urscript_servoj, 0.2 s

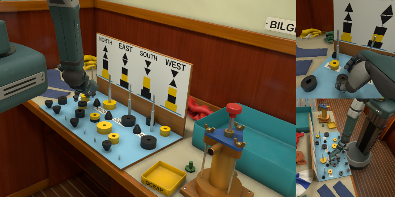R joints -17 79 88 -37 49, 647 217 881, 20 54 -82, 94 -35 0, 29, tips 15 16 124, 15 77 125, 6 44 75. Torso joints 868. Camera -267 -483 1400, 83 37 -41, 43 -90 6
servoj([-0.2974, 1.3755, 1.5430, -0.6381, 0.8607])
rq_move(178)
set_thumb([0.015, 0.016, 0.124])
set_index([0.015, 0.077, 0.125])
set_middle([0.006, 0.044, 0.075])
set_torso([0.868])

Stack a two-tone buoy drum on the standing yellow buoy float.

servoj([-0.2972, 1.4252, 1.4941, -0.6381, 0.8597])
rq_move(177)
set_thumb([0.014, 0.016, 0.124])
set_index([0.016, 0.077, 0.125])
